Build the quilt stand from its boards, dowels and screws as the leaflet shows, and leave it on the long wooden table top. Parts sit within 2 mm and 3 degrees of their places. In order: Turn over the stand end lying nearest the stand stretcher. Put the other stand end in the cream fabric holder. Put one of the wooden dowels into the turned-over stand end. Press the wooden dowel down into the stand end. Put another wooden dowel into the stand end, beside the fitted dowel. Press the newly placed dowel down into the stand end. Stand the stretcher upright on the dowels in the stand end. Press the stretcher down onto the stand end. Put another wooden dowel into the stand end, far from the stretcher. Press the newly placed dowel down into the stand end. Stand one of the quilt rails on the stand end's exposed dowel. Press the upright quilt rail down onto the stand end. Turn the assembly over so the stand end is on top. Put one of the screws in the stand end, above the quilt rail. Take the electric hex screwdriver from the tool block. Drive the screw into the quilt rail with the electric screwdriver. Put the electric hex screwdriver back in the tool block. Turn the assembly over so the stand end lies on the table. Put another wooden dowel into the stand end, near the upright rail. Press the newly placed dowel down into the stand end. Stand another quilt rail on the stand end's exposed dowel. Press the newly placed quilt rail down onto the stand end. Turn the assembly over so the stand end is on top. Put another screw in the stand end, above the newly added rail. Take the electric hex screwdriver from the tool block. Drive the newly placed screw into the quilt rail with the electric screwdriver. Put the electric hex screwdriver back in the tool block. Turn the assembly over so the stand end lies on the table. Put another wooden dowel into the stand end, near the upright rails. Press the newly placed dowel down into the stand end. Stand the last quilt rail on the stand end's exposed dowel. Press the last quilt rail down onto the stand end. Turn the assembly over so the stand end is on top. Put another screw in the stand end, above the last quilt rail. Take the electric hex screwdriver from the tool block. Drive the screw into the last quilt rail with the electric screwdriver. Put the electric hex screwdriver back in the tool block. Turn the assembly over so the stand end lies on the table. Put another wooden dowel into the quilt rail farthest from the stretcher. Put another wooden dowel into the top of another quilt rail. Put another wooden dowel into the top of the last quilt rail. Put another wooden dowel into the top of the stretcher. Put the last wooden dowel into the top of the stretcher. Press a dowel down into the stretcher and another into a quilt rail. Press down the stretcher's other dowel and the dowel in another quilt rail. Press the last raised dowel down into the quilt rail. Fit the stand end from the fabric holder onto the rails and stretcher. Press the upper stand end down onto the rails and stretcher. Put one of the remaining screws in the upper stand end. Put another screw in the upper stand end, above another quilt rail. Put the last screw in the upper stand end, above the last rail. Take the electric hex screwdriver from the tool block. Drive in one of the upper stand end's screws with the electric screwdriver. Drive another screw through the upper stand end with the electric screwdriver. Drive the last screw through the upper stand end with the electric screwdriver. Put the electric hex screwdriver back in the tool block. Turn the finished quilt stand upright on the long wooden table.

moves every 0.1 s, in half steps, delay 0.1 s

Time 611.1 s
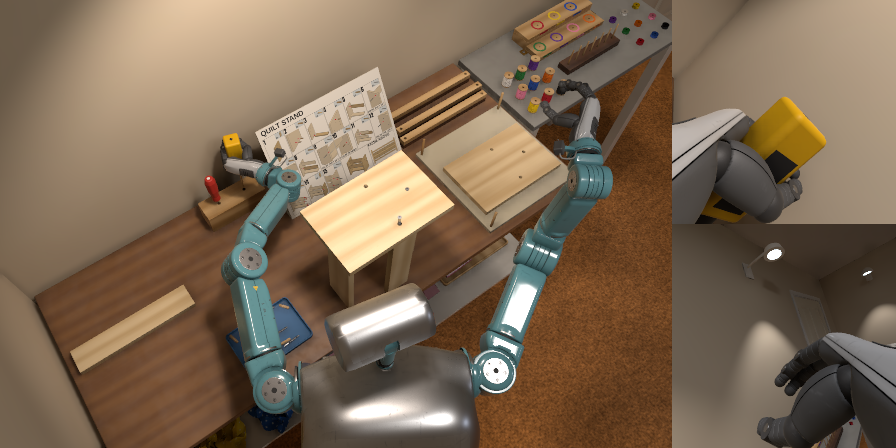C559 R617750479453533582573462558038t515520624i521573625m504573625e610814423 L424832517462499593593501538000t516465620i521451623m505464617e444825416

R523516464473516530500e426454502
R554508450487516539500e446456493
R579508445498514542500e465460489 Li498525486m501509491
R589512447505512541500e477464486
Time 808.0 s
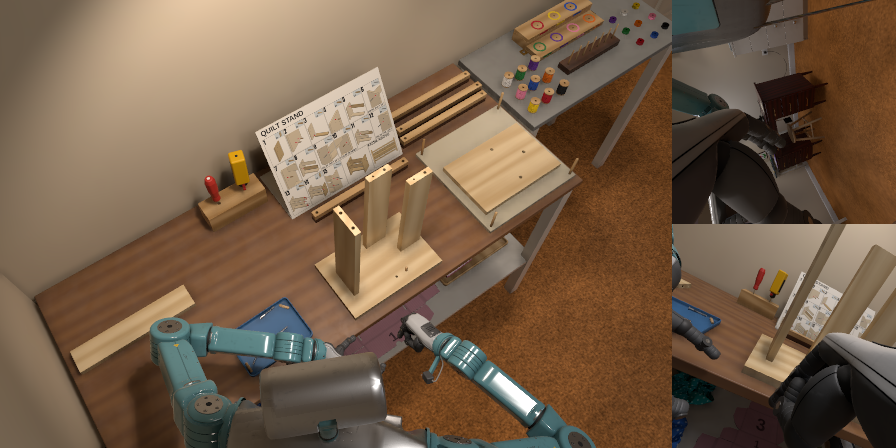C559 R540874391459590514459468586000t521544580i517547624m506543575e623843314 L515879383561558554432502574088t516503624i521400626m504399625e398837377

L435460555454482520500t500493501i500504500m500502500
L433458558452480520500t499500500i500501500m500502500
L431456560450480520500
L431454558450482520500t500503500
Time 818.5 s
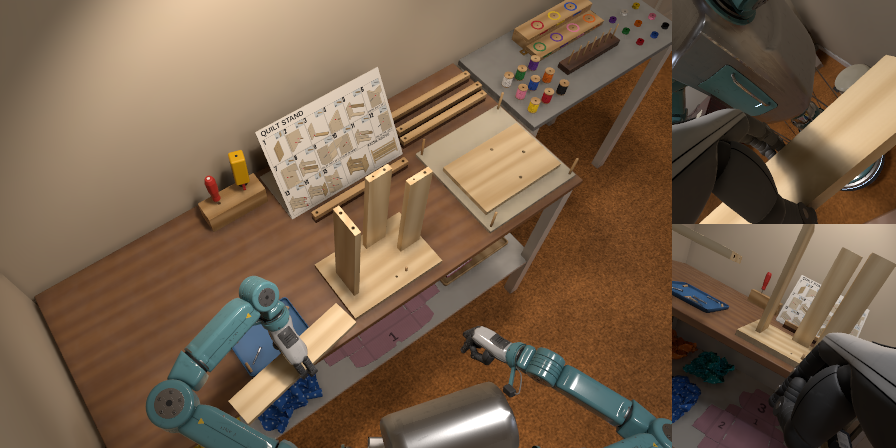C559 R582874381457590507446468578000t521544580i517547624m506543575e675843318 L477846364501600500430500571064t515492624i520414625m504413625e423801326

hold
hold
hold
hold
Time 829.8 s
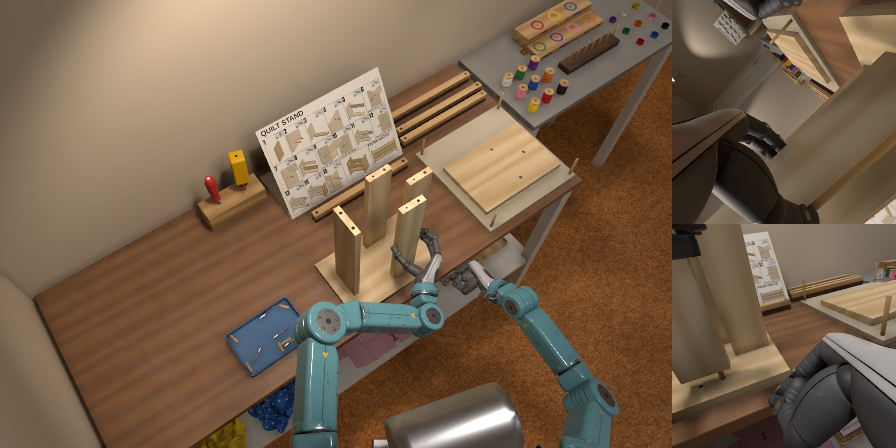C559 R575883434423564505506500600000t521544580i517547624m506543575e645857343 L545843442442499581419498442065t516494625i521414625m504414625e491808370

L500506500
L500506500
L500508500
L500498500
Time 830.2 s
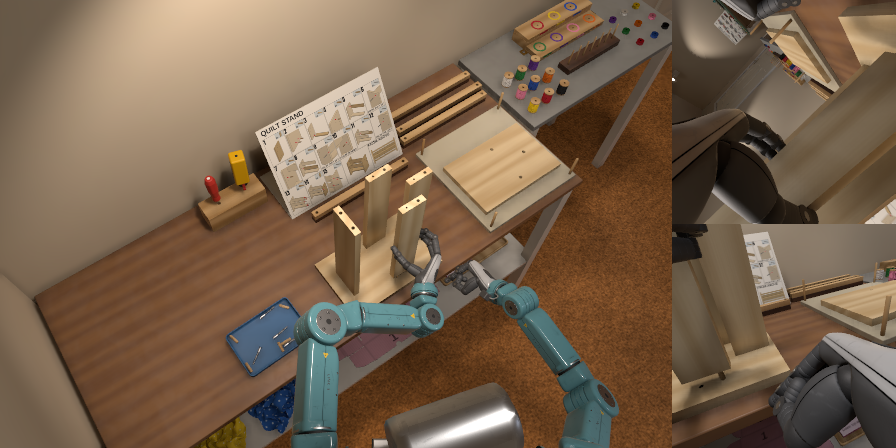C559 R575883434423564505506500600000t521544580i517547624m506543575e645857343 L545843442442499581419499442065t514494624i521415625m504414625e491808370

hold
hold
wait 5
L500498498
L502498496
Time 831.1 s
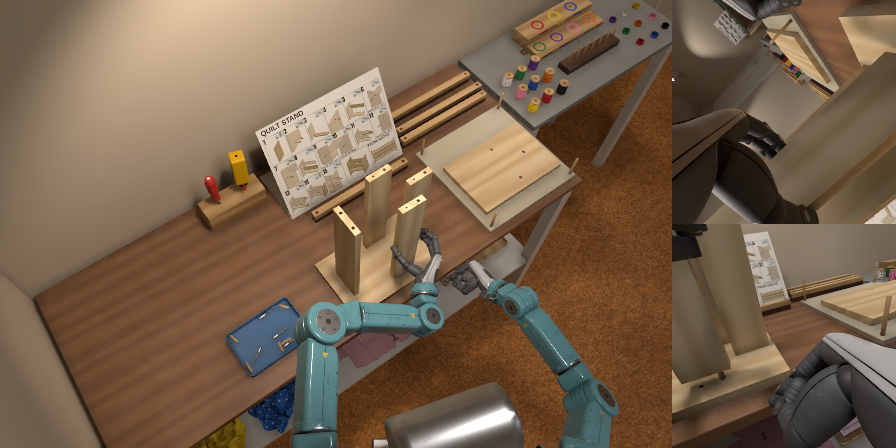C559 R575883434423564505506500600000t521544580i517547624m506543575e645857343 L545843442442499581419498442065t515494625i521415625m504414625e491808370

hold
hold
hold
L500498500
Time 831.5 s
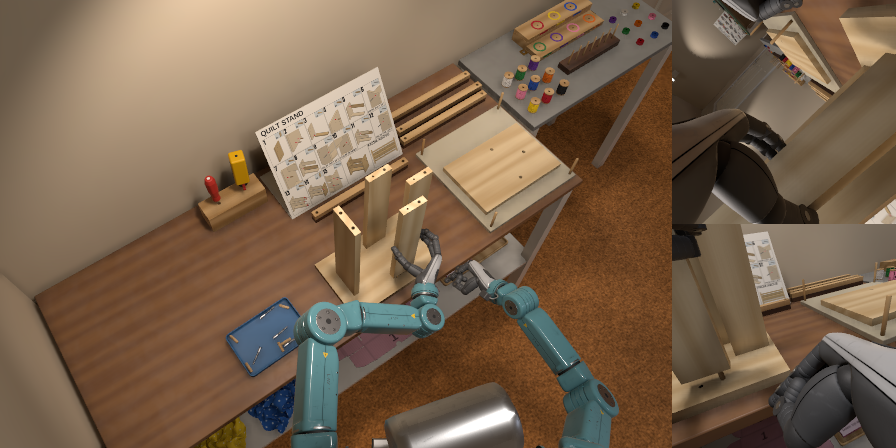C559 R575883434423564505506500600000t521544580i517547624m506543575e645857343 L545843441442499581419498442065t515494625i521415625m504414625e491808370

L500496500
hold
L500496500
hold
hold
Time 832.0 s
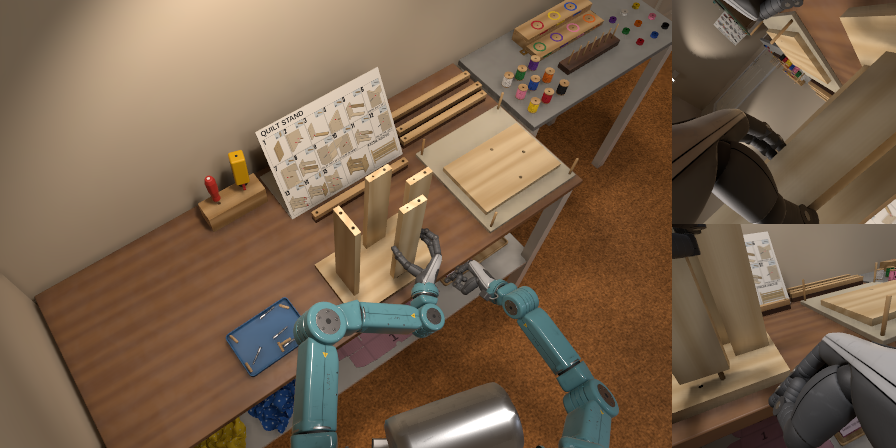C559 R575883434423564505506500600000t521544580i517547624m506543575e645857343 L545842441442499581419498442065t515494625i521415625m504414625e491808370

hold
hold
L502498498
hold
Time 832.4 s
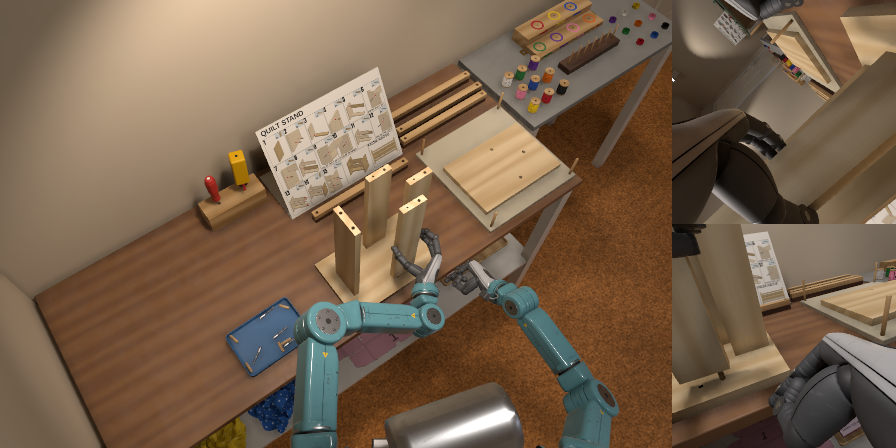C559 R575883434423564505506500600000t521544580i517547624m506543575e645857343 L546842441442499581419498442065t515494625i521415625m504414625e491808370

hold
hold
L500500500t501479499
L502502500
L502504500
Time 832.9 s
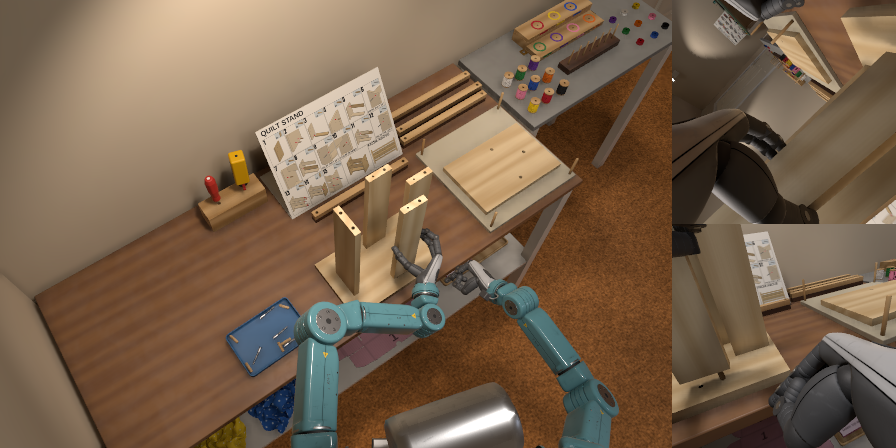C559 R575883434423564505506500600000t521544580i517547624m506543575e645857343 L546842441442499581419498442065t516494625i521414625m504414625e491808370

L500504500
L500504500
L500506500
L500508500
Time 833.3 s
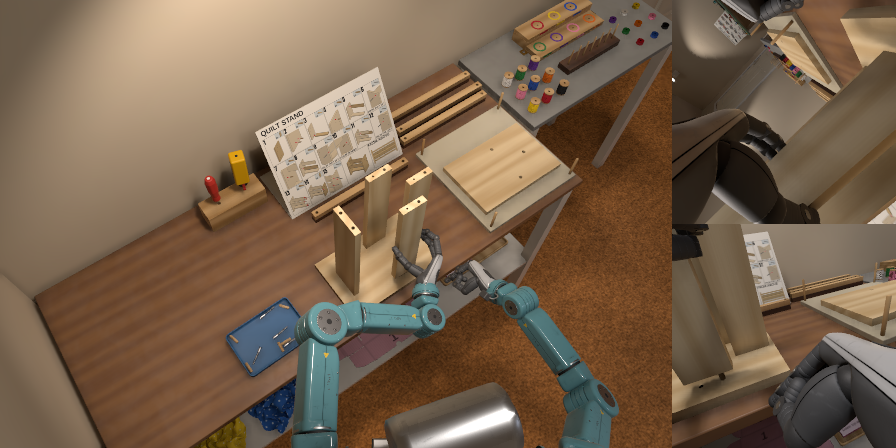C559 R575883434423564505506500600000t521544580i517547624m506543575e645857343 L546843441442499581419498442065t516494625i521414625m504414625e492808370

L500500500500500500500
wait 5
L500498500
L498496500
hold
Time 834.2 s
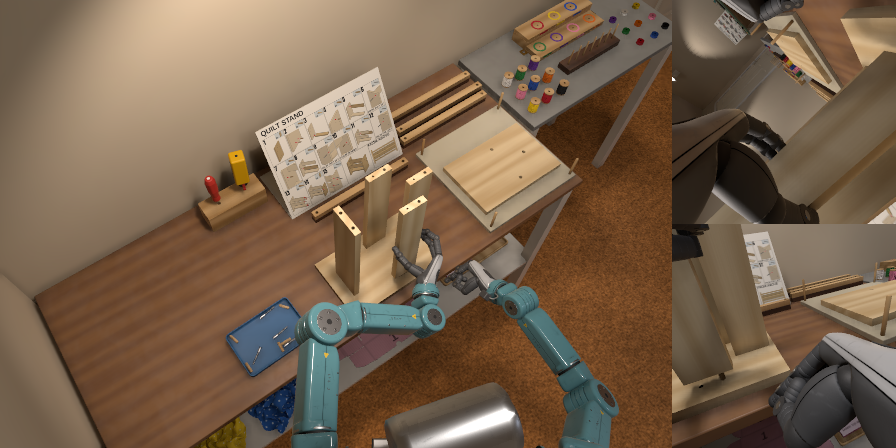C559 R575883434423564505506500600000t521544580i517547624m506543575e645857343 L546843441442499581419498442065t516494625i521414625m504414625e492808370

hold
L498498500t499480499
hold
hold
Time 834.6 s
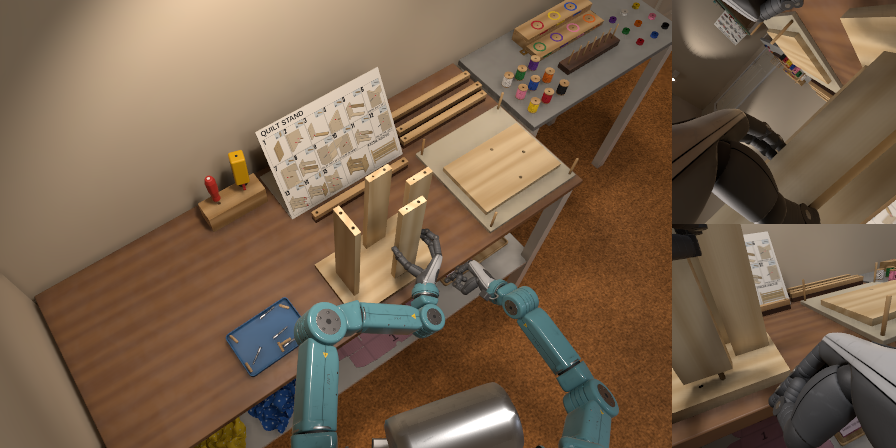C559 R575883434423564505506500600000t521544580i517547624m506543575e645857343 L545843441442499581419498442065t516494625i521414625m504414625e491808370

hold
L500498498
L498498496
hold
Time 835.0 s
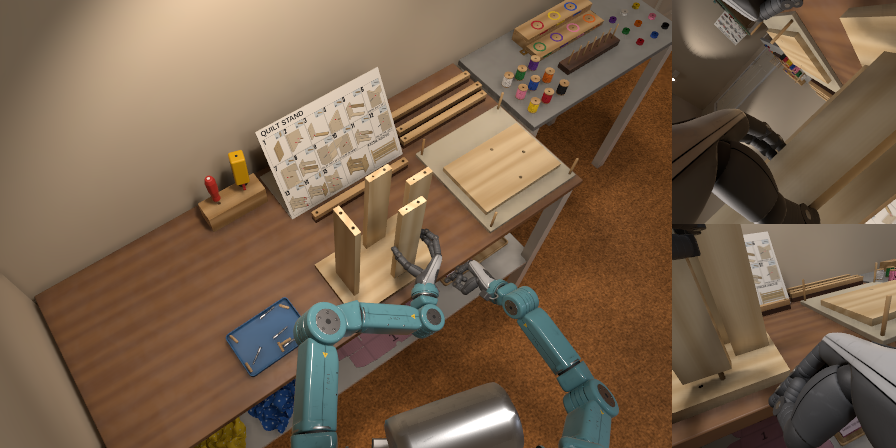C559 R575883434423564505506500600000t521544580i517547624m506543575e645857343 L545842441442499581419498442065t516494625i521414625m504414625e491808370

hold
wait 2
L500500500t498479499
hold
L500502500
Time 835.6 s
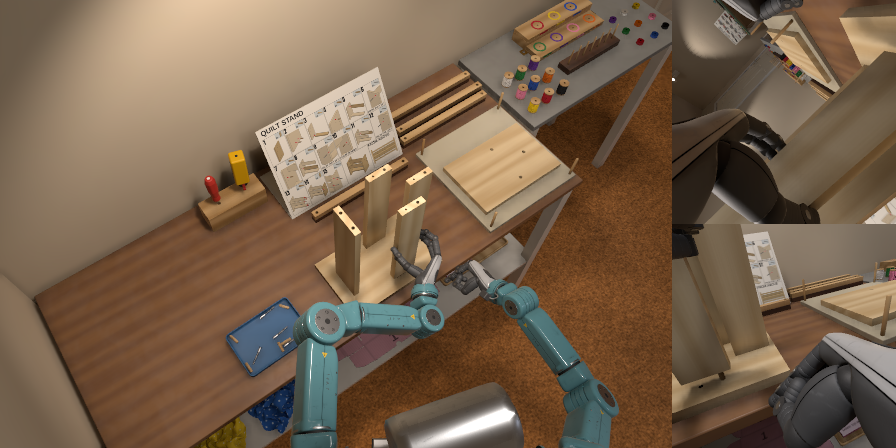C559 R575883434423564505506500600000t521544580i517547624m506543575e645857343 L545842441442499581419498442065t516494625i521414625m504414625e491808370

hold
hold
L502502500
hold
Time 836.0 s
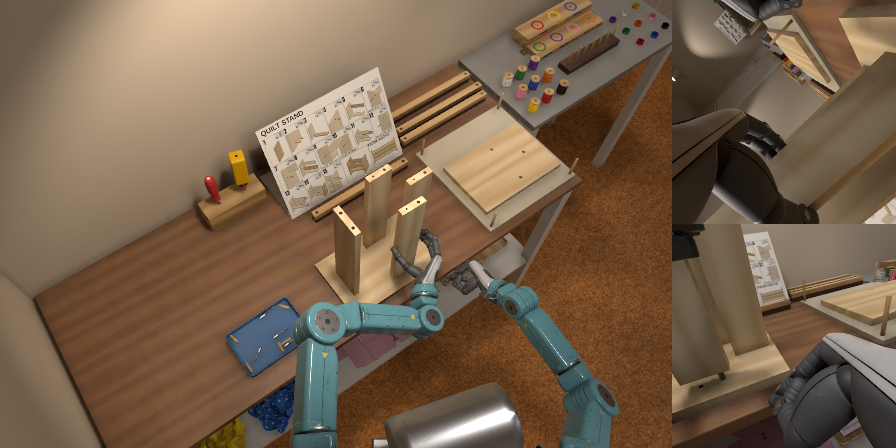C559 R575883434423564505506500600000t521544580i517547624m506543575e645857343 L545843441442499581419499442065t515494625i521414625m504414625e491808370

L500502498
hold
hold
hold
hold
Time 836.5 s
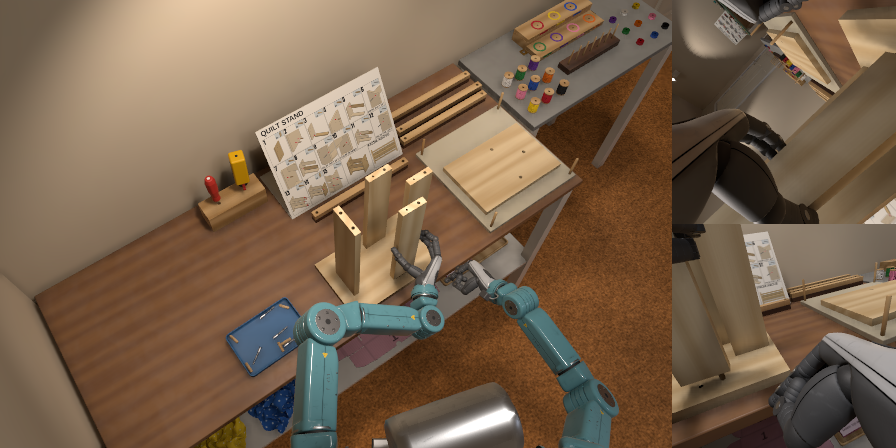C559 R575883434423564505506500600000t521544580i517547624m506543575e645857343 L545843441442499581419499442065t515494625i521414625m504414625e491809370

L500500500
L500502500
hold
L500502500
L500504500t500480498i499512500
hold
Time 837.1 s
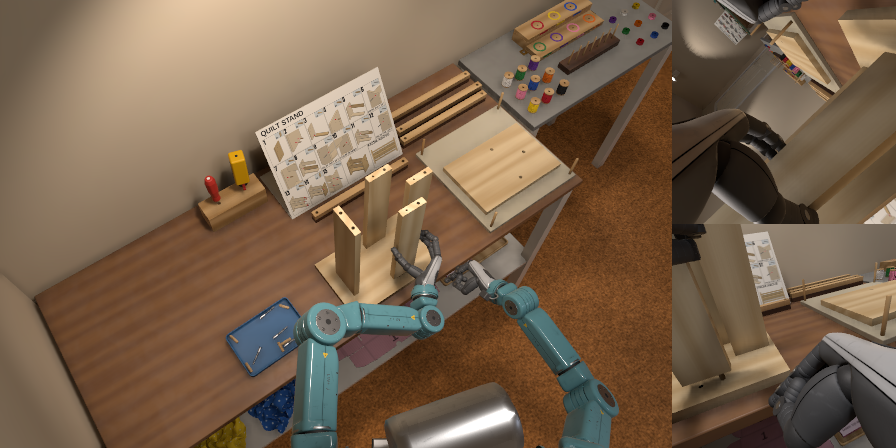C559 R575883434423564505506500600000t521544580i517547624m506543575e645857343 L545843441442499581419499442065t515494625i521414625m504414625e491809370

L500504500
L500504500
hold
L500498500
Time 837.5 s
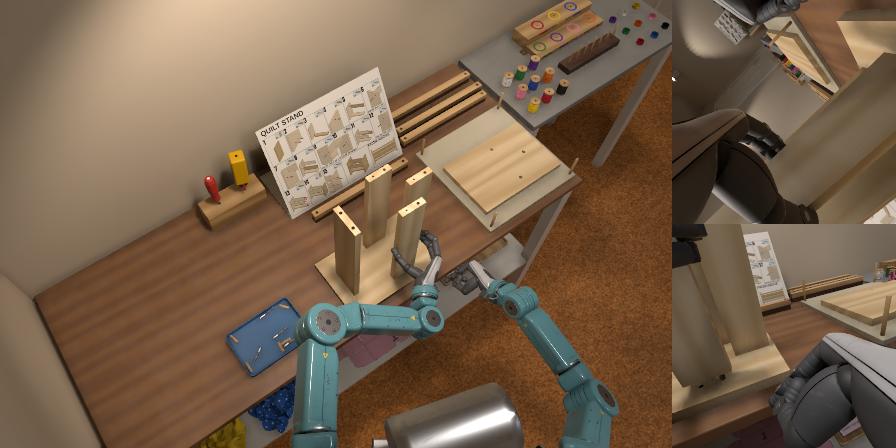C559 R575883434423564505506500600000t521544580i517547624m506543575e645857343 L545844441442499581419499442065t515494625i520414626m504414625e491809370

hold
hold
L500500500
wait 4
L500502500
L500504500
L500506500
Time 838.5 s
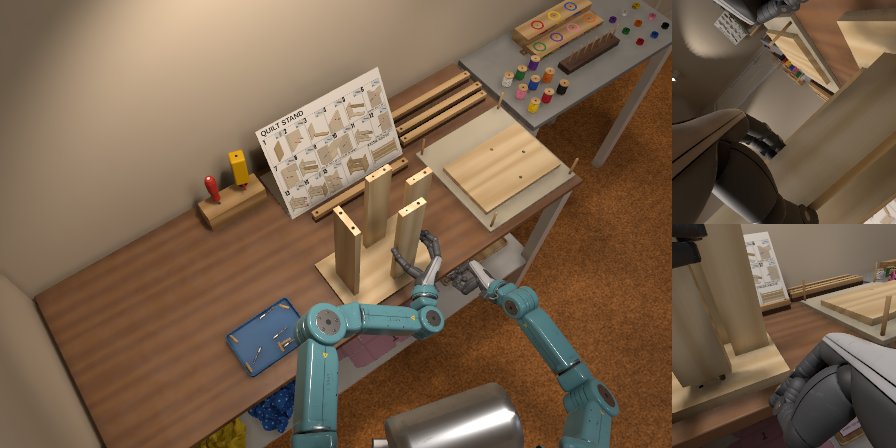C559 R575883434423564505506500600000t521544580i517547624m506543575e645857343 L545844441442499581419499442065t515494624i520414626m504414625e491810370

L500506500
L500506500
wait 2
L500502500t501487500i500508500m501505499
L500500500t500497500i500502500m500501500
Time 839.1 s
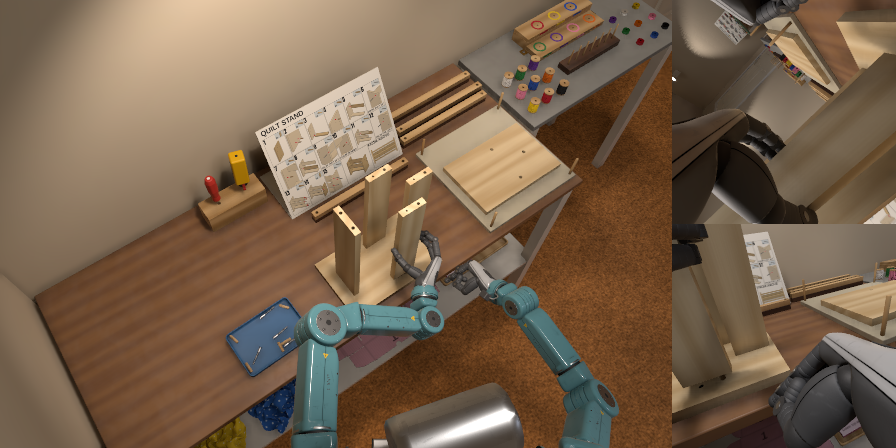C559 R575883434423564505506500600000t521544580i517547624m506543575e645857343 L545844441442499581419499442065t514494624i520414626m504414625e491810370

Lt500501500i500499500m500499500
Lt500501500i500498500m500499500
Lt500501500i500498500m500498500
Lt500502500i500498500m500497500
Lt500506500i500494500m500492500
Lt501507500i501493500m500492500
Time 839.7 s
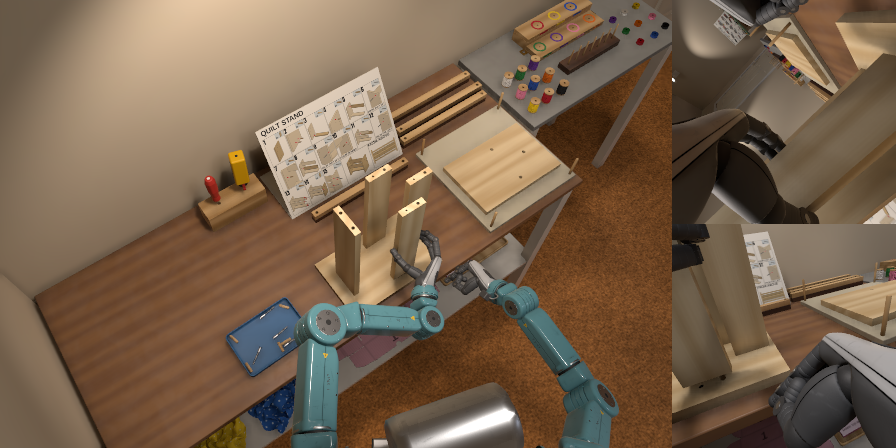C559 R575883434423564505506500600000t521544580i517547624m506543575e645857343 L545844441442499581419498442074t514498624i520410626m504409625e491810370

Lt501504500i501494500
R500498500 L500498498
R504482500500500498500 L507498491
R508458503502500496500 L514500481
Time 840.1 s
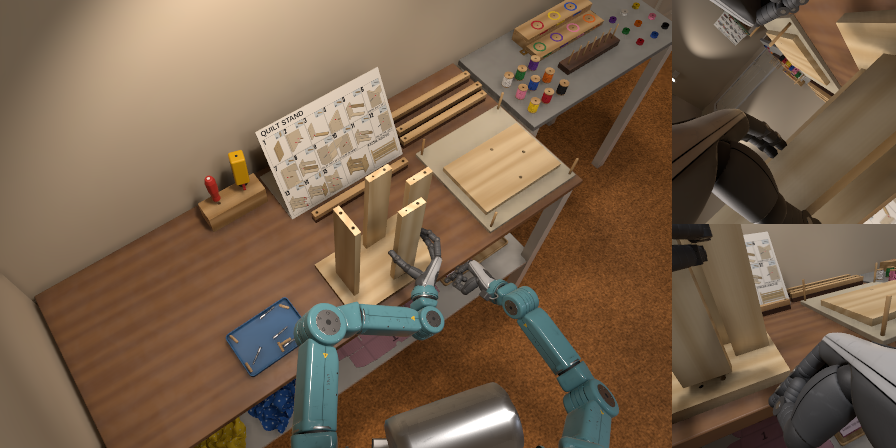C559 R576882434424565505506500600000t521544580i517547624m506543575e646856343 L546844440442499581419498442084t515503624i521404626m504404625e491810370

R514432503505498492500 L523502470
R518412506505498490500 L525500466
R522398506505498488500 L520500472
R522390506505498488500 L514500479
